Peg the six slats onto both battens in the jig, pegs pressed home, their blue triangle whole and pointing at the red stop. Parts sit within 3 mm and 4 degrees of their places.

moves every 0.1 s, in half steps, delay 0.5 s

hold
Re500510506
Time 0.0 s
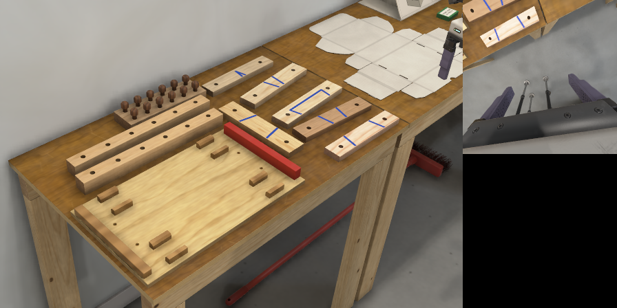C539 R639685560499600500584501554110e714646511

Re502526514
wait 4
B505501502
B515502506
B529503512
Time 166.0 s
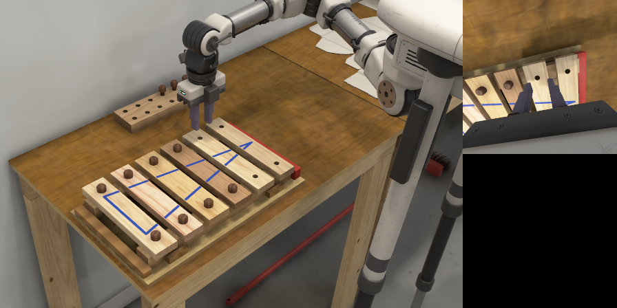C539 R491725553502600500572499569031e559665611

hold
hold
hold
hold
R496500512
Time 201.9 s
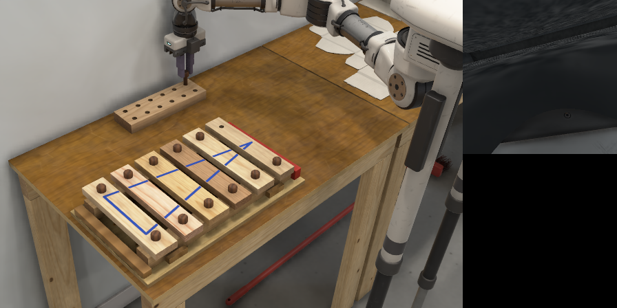C539 R475734626500600500573500569020e566675619

R548496387499500498500
R547500385
R546502386
R547502385
R546504386
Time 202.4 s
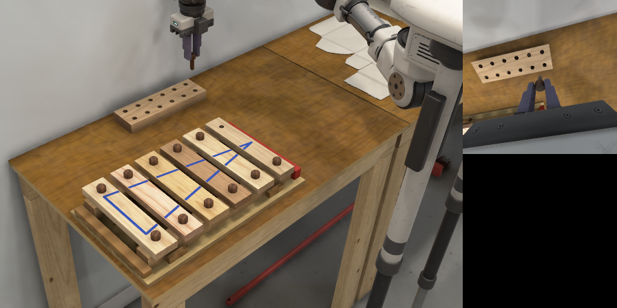C539 R481714612500600501573500569020e572664621

R543508391
R538514404
R527518435
R514520466
R504516488500500500500
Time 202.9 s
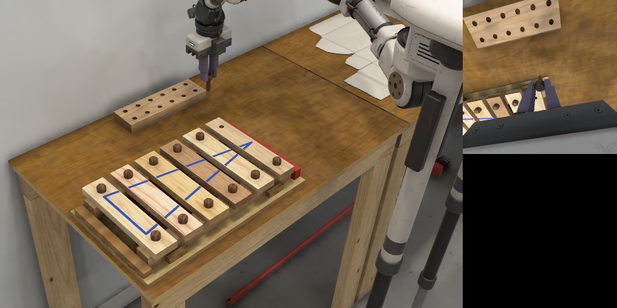C539 R493713583500600501573499569020e575661621

R501510497
R500504500
hold
hold
hold
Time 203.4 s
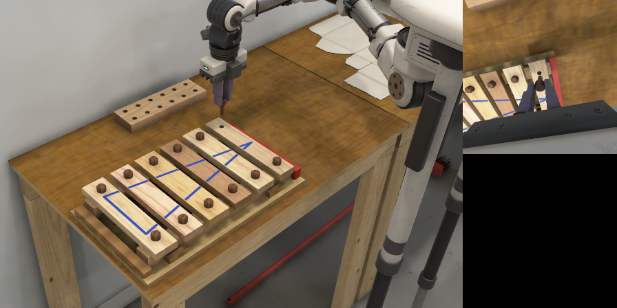C539 R502717563500600500573500569020e572660620

R498514501498500501500
R498528501496500502500
R498532501
R498528501499500503500
R500524500
R500526500
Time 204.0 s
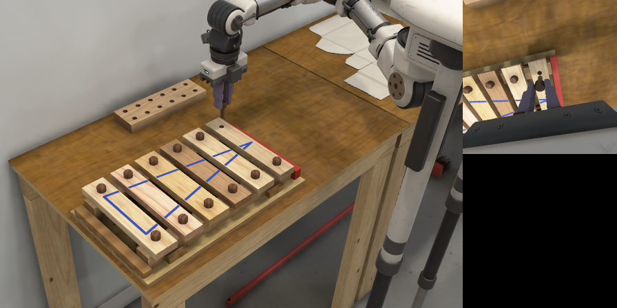C539 R501718563500600501573499569020e572660620

R500532500
R499540498
R500542500
R500540500
R500534500
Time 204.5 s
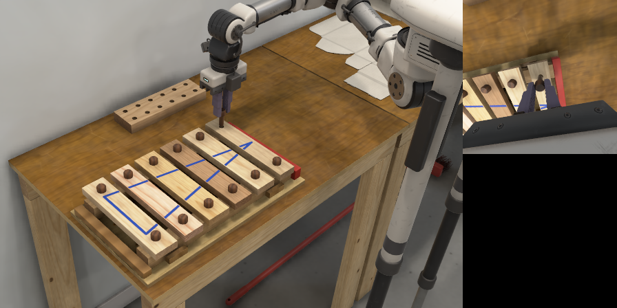C539 R501725563499600499573502569020e573665621

R500526500
hold
hold
R500508500
R500502500497500499512
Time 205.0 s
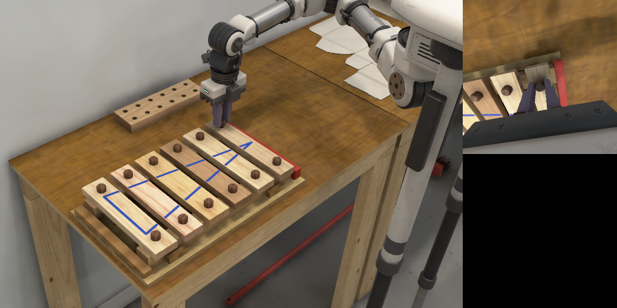C539 R501733563498600499573502569020e572668621

R500500500
hold
hold
R500498500
hold
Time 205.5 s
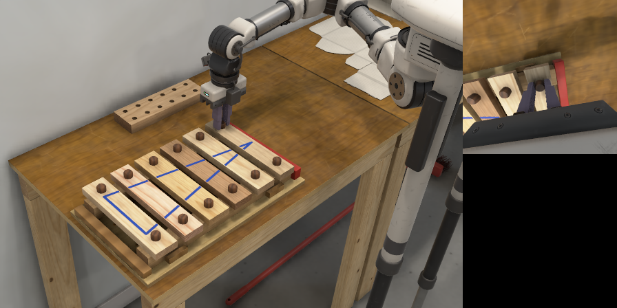C539 R501734563499600499573502569020e572669622

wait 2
R500486500
R500470500
R500442500
R500420500502500499540
R500400500502500499540
R499394498500500500540
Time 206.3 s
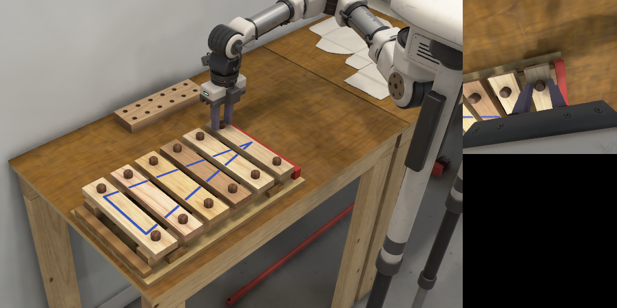C539 R501734563499600498573502569032e572669622

R500396500500498500540
R500406500500498500540
R500430500500500500530
R500454500
R500478500
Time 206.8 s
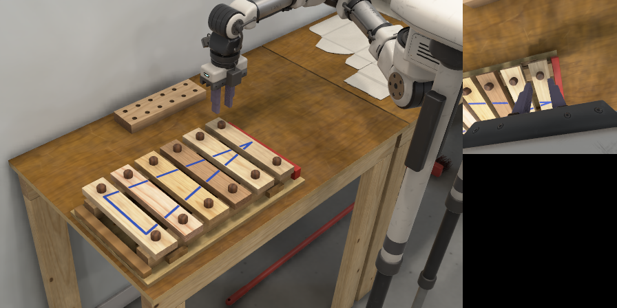C539 R501718563499600499573502569032e573661620

hold
hold
hold
hold
hold
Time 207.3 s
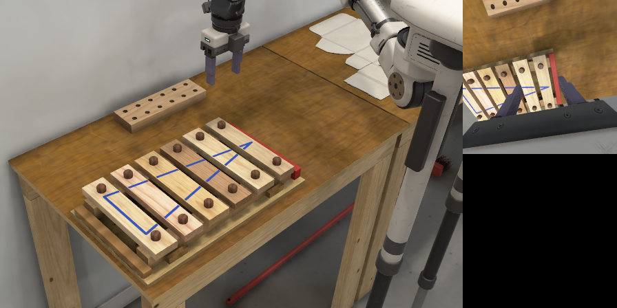C539 R501697563498600499572502569072e574652618

hold
hold
hold
hold
hold
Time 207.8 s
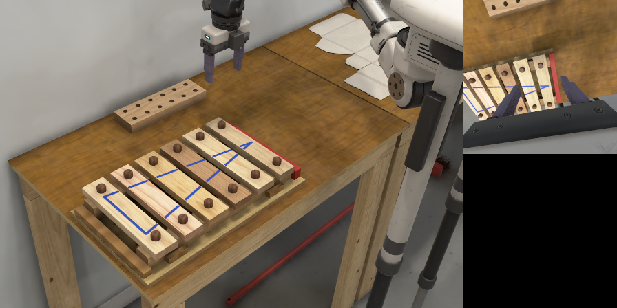C539 R501696563499600499572502569080e574651618

hold
hold
hold
hold
hold
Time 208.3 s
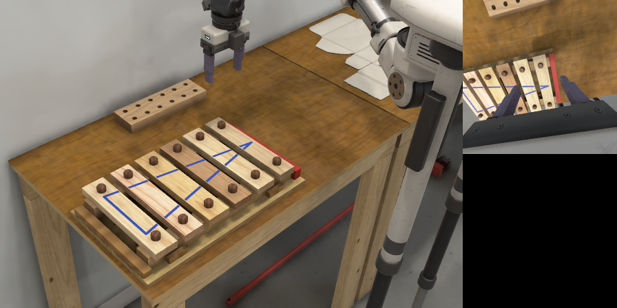C539 R501696563499600499572502569080e574651618

done
